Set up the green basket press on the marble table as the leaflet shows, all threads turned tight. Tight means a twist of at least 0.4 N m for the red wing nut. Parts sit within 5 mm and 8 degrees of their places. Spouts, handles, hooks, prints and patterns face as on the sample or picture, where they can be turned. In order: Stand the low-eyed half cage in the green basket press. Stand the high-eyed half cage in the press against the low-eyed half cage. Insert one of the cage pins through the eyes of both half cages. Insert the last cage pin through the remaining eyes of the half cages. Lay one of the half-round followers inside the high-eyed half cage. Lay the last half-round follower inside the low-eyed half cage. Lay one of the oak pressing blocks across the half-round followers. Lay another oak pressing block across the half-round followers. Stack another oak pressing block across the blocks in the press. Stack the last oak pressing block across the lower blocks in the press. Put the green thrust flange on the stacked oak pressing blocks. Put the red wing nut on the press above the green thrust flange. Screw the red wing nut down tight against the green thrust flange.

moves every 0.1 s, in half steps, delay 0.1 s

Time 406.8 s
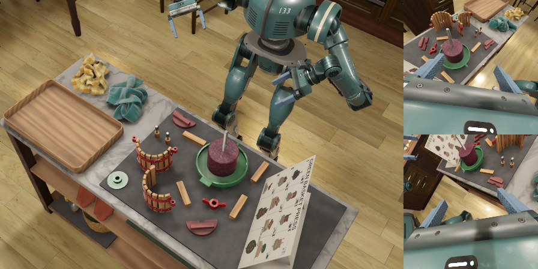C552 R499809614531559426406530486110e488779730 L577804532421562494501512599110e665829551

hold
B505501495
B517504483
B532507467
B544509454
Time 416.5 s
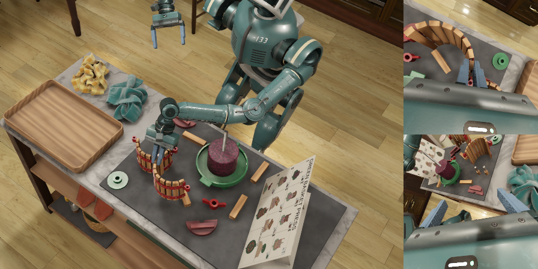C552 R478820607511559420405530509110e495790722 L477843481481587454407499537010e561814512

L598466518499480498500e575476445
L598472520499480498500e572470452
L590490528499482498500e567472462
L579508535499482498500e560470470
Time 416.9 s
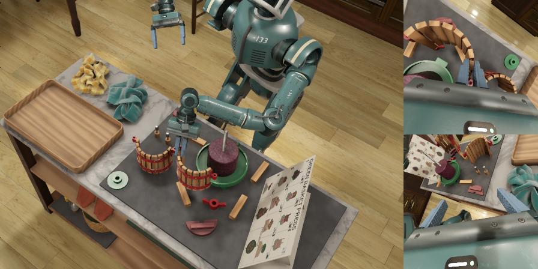C552 R478820607511559420405530509110e495791722 L498837485488587452403499524010e577809501

L565522543499482498500e542474481
L549528547499486498500e526480489
L533524539499490498500e514474492
L522518527499492498500e506480498
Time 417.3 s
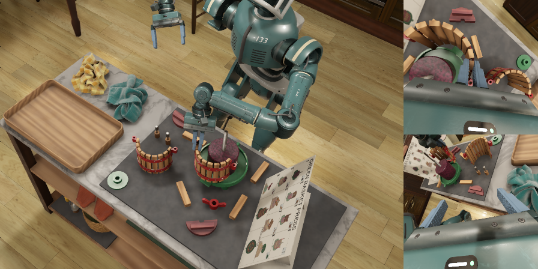C552 R478820606511559420405530509110e495790722 L510841494493587451401500513010e583805499

L510506514e502486499
Le500492500
hold
hold
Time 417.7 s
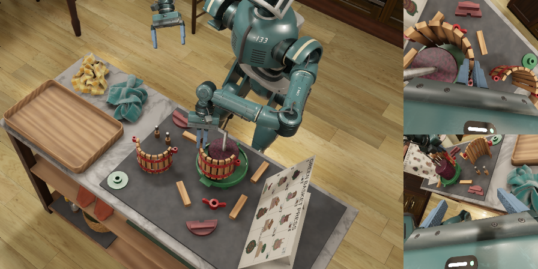C552 R478820607511559420405530509110e495790722 L513843497495587451400500510010e584802498

L509504510498502501500
L518510520500506500500
L518516522500508500500
L515518519500506500500
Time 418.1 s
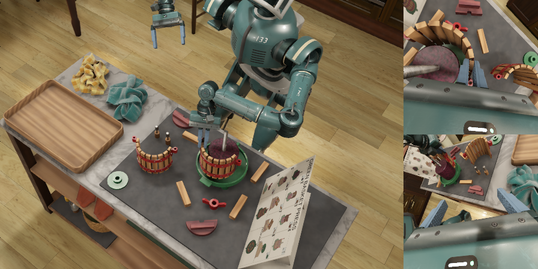C552 R478820607511559420405530509110e495790722 L515845500493587451401499512010e587804497

L512520515
L509520510
L506516509
L506510507
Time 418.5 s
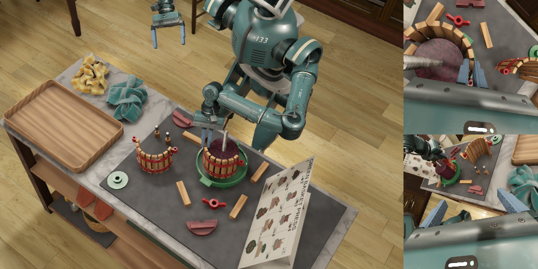C552 R478820607511559420405530509110e495790722 L517849503492587451401499514010e588806497

L504508507
L503508505
hold
hold
